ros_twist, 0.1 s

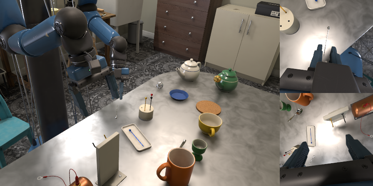R 560 -100 232, 24 17 -96, 0 -98 -18, 94. L 351 119 55, 42 -34 -84, -63 -78 0, 22. Camera 1032 -400 614, -61 59 -53, 66 75 6

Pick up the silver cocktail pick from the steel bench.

right_twist: {linear: {x: 0.000, y: 0.000, z: 0.000}, angular: {x: 0.00, y: 0.00, z: 0.00}}
right_gripper: {position: 0.094}
left_twist: {linear: {x: 0.000, y: 0.000, z: 0.000}, angular: {x: 0.00, y: 0.00, z: 0.00}}
left_gripper: {position: 0.022}
